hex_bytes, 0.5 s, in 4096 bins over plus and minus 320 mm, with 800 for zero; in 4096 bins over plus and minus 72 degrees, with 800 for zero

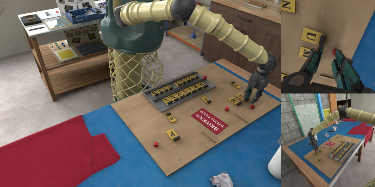R 608 774 902, -1 100 2, 54 2 -84, 34. Base. Camera 845, 0 64 77, 100 0 0

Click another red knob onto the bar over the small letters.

81289081B800800800B2E800800800
